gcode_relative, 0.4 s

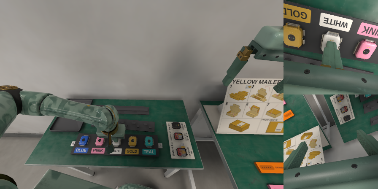R 409 -212 399, 0 0 -100, 0 100 0, 110. L 313 186 38, 0 0 -100, -19 98 0, 0. Base. Camera 145 17 584, 66 15 -74, 22 -98 0

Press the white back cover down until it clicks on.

T2 G91 G1 X-0.9 Y0.1 Z21.3
